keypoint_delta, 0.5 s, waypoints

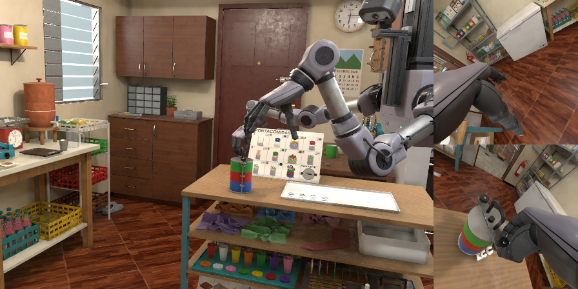R 142 391 1975, 0 100 0, -75 0 -66, 21, tips 15 28 125, 22 64 125, 5 63 125, -11 40 66, -27 38 59. L 144 143 972, 0 100 0, 100 0 1, 96, tips 15 12 123, 26 -105 124, 5 -106 125, -16 -106 122, -40 -102 103. Base. Camera 1357, 1 18 98, 100 -4 0

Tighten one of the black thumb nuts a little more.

R499500500491501483511501516t502526492i499489497m500490495r500500495l500500495 L500500500 B500500500
